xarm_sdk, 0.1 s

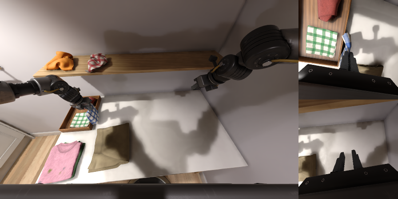R 537 -252 1171, 51 14 -85, 26 -96 0, 23. L 574 443 930, 22 -5 -97, 9 -99 7, 3. Base. Head 0 48. Camera 129 0 1524, 67 0 -74, 0 -100 0
right.set_servo_cartesian([536.7, -251.8, 1171.4, 180.0, -32.2, 15.3])
right.set_gripper_position(174)
left.set_servo_cartesian([574.2, 442.6, 929.7, 175.6, -12.2, 6.0])
left.set_gripper_position(26)
base.move(0.0, 0.0, 0.0)
head.move(-0.1, 47.9)

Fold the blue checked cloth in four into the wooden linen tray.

right.set_servo_cartesian([536.8, -252.2, 1171.2, 180.0, -32.2, 15.3])
left.set_servo_cartesian([571.8, 456.0, 925.9, 173.3, -12.2, 6.4])
left.set_gripper_position(28)
head.move(-0.2, 48.0)
